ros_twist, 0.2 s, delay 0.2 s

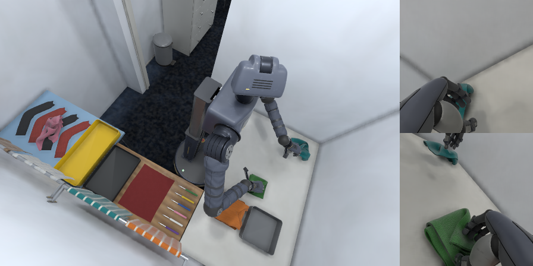R 447 -102 815, 13 9 -99, 83 53 16, 37, tips 15 21 124, 21 73 126, 4 73 125, -12 73 121, -28 75 109. L 574 232 887, 24 8 -97, -92 -31 -26, 28, tips 15 -25 125, 21 -69 125, 4 -68 125, -12 -68 122, -27 -71 109. Base. Camera 48 -497 2085, -10 38 -92, 85 51 12

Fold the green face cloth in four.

right_twist: {linear: {x: 0.008, y: 0.007, z: -0.001}, angular: {x: 0.05, y: -0.09, z: 0.00}}
right_gripper: {position: 0.024}
right_thumb: {thumb_x: 0.000, thumb_y: 0.010, thumb_z: 0.001}
right_index: {index_x: 0.000, index_y: -0.015, index_z: 0.001}
right_middle: {middle_x: 0.000, middle_y: -0.013, middle_z: 0.000}
right_ring: {ring_x: 0.000, ring_y: -0.012, ring_z: 0.000}
right_little: {little_x: 0.000, little_y: -0.017, little_z: 0.000}
left_twist: {linear: {x: 0.000, y: 0.000, z: 0.000}, angular: {x: 0.00, y: 0.00, z: 0.00}}
left_gripper: {position: 0.028}
left_thumb: {thumb_x: 0.000, thumb_y: 0.000, thumb_z: 0.000}
left_index: {index_x: 0.000, index_y: 0.000, index_z: 0.000}
left_middle: {middle_x: 0.000, middle_y: 0.000, middle_z: 0.000}
left_ring: {ring_x: 0.000, ring_y: 0.000, ring_z: 0.000}
left_little: {little_x: 0.000, little_y: 0.000, little_z: 0.000}
cmd_vel: {linear: {x: 0.000, y: 0.000}, angular: {z: 0.00}}
